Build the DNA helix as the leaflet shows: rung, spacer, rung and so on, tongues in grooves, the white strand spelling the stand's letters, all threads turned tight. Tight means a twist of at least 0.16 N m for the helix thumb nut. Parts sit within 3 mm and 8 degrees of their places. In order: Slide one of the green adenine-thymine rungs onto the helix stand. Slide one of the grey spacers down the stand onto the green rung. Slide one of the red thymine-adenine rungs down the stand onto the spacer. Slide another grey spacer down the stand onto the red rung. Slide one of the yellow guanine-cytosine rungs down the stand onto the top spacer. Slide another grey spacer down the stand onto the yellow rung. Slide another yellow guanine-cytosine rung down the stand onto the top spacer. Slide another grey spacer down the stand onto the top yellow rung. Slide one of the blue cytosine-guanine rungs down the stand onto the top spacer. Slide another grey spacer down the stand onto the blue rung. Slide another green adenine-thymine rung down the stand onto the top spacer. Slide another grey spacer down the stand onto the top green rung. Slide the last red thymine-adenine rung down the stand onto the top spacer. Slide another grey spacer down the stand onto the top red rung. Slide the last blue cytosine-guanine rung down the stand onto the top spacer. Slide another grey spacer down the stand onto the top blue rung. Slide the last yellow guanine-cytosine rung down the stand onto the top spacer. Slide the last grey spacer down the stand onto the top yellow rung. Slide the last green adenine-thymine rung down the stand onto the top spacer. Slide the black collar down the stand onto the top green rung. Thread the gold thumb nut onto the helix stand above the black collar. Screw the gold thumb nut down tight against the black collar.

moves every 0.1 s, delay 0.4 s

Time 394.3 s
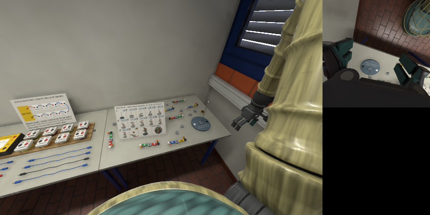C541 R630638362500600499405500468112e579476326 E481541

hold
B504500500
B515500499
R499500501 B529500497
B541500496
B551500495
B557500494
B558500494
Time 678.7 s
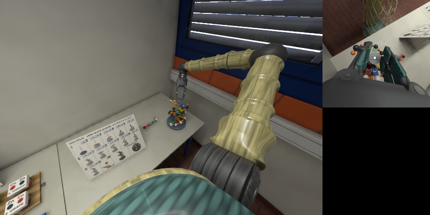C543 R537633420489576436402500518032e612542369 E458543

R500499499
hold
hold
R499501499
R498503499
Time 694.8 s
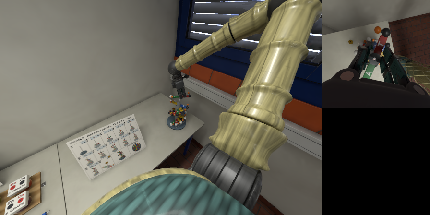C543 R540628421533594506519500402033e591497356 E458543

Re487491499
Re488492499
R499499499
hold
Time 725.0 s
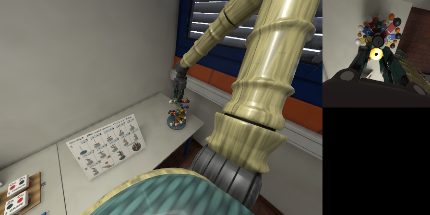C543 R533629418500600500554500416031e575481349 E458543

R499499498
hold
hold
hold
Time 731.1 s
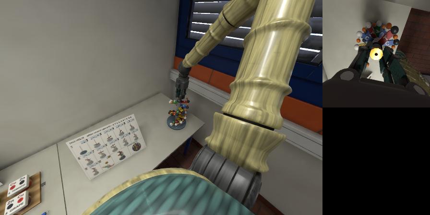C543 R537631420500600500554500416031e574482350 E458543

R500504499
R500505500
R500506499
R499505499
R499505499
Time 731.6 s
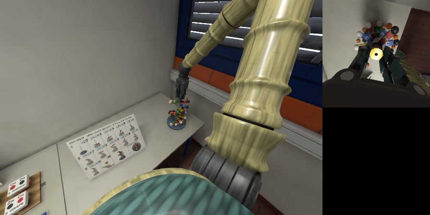C543 R537631420500600500554500416031e574482350 E458543

R499505499
R499499499
hold
hold
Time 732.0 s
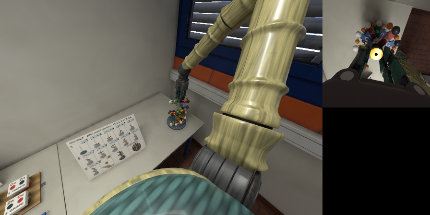C543 R537634420500600500554500416031e573483352 E458543

hold
hold
hold
R499499499500507501500
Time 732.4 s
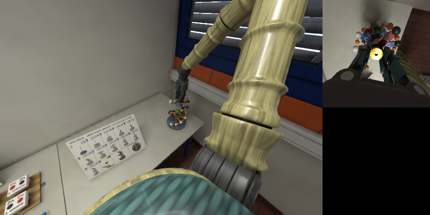C543 R537634420500600500554500416031e573483352 E458543

R499499499500517501500
R499499499500534500500
R499499499500548500500
R498499499500554500500
R499500499500555500500
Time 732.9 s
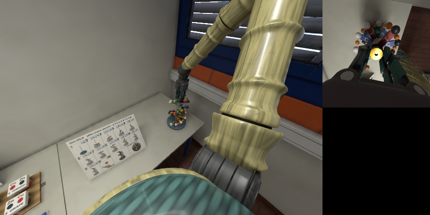C543 R537634420500600500547500412031e572483352 E458543

R499500499499555500500
R499500498499555500500
R499500498499554500500
R499500498499554500500
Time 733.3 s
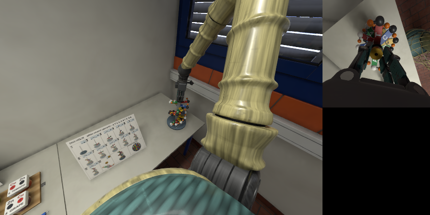C543 R537634420499600501478500402031e558479352 E458543

R498500498499555500500
R498500498499555500500
R498500498498555500500
R498500498499555501500
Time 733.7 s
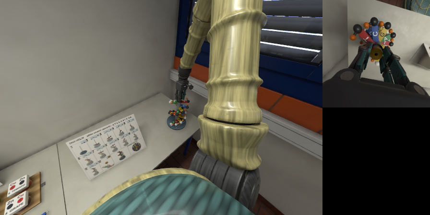C543 R537634420499600501413500450031e539476352 E458543

R498501498499555501500
R498501498499554500500
R498501498499555500500e450518501
R498501498499555500500
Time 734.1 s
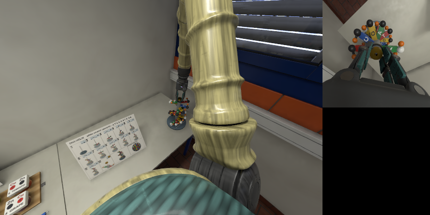C543 R538634420500600500405500531031e520478352 E458543

R497501498499554500500
R498501498499555500500
R498502498499555500500
R498502498499555500500e458529502
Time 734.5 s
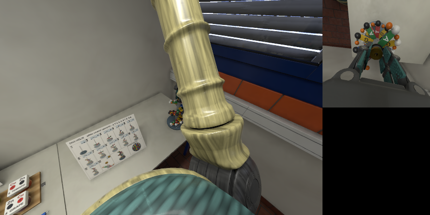C543 R538634421500600500469500595031e496485352 E458543

R497502498499554500500
R497502498499554501500
R498502498499555501500e468530502
R498502498499555501500
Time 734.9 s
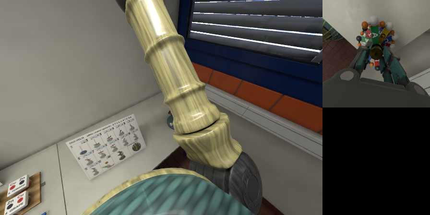C543 R538634421500600501549499587031e478496352 E458543

R497502498499555500500
R498502498499553501500e478527501
R498502498499543501500
R498502498499531501500
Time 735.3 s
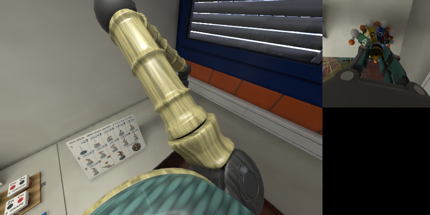C543 R538634421500600501597500523031e464508352 E458543

R498502498499517501500
hold
hold
hold
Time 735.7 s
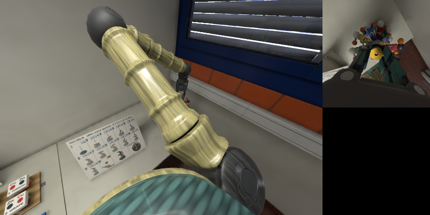C543 R538633421500600501591500459031e457516353 E458543

R499499500500500500500
hold
hold
hold
R500499500500500500500
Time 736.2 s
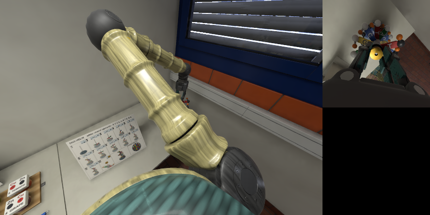C543 R538633421500600501588500453031e456517353 E458543

hold
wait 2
R500500500500499500511
hold
hold
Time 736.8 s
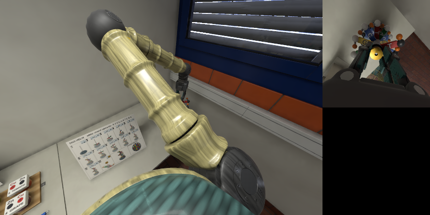C543 R538633421500600501588500452031e457517353 E458543

hold
R499499499500498500500
R498500498499490500500
R498502497499480500500
R499502498500465500500e512486500
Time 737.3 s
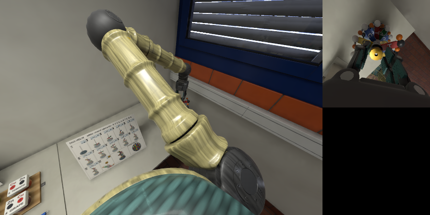C543 R538634421500600501588500453042e457517353 E458543

R500500499500453500500
R500499500500447500500e522476500
R500499500500446500500
R500499499500447500500e527475500
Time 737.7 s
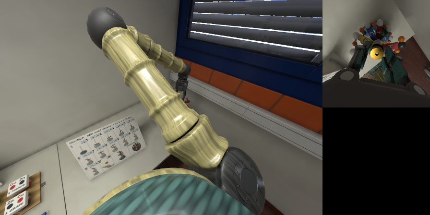C543 R537634420500600500596500474042e460513353 E458543

R500499500500447500500
R500499500500446500500e532475500
R499498500500446500500
R500499499500447500500
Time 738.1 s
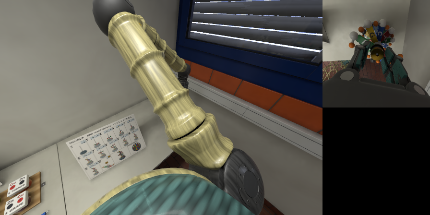C543 R537634420500600500586500550042e470502353 E458543

R500499499500446500500e539476500
R500499500500446500500
R500499500500446500500
R500499499500447500500
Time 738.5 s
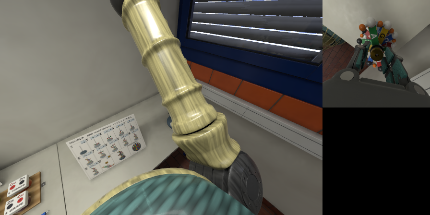C543 R537634420500600500532500595042e481494352 E458543

R499499499500447500500
R499499500500447500500
R500499500500446500500e542490499
R500499500500447500500
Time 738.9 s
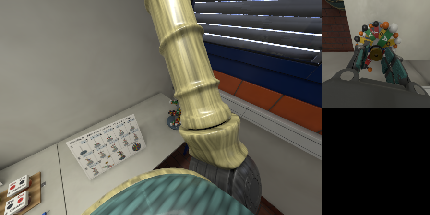C543 R537634420501600499444501583042e504482352 E458543

R500499499500447500500
R500499499501447500500
R500499499500447500500
R500499499500447500500
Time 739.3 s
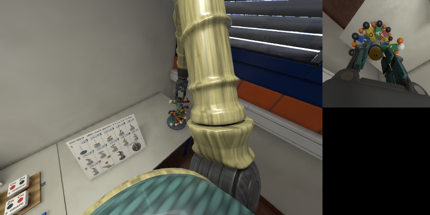C543 R537634420501600500403501526042e518478352 E458543

R500499500500447500500
R499499500500447500500
R500499500500449500500
R500500500501459500500
